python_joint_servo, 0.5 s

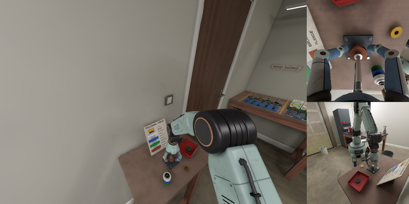R joints -6 33 97 -2 42 -172, 511 50 44, 1 -1 -100, -100 1 -1, 54, tips 0 -35 146, 31 17 146, -30 17 147. Torso joints 282. Base. Camera 64 204 702, 89 -6 -45, -7 -100 0
arm.servo_j([-0.099, 0.584, 1.689, -0.031, 0.730, -3.009])
arm.gripper.move(0.054)
arm.move_thumb(0.000, -0.035, 0.146)
arm.move_index(0.031, 0.017, 0.146)
arm.move_middle(-0.030, 0.017, 0.147)
torso.move(0.282)
base.move(0.000, 0.000, 0.000)

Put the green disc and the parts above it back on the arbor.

arm.servo_j([-0.101, 0.487, 1.663, -0.028, 0.852, -3.012])
arm.gripper.move(0.056)
arm.move_thumb(0.000, -0.036, 0.146)
arm.move_index(0.031, 0.018, 0.146)
arm.move_middle(-0.031, 0.018, 0.147)
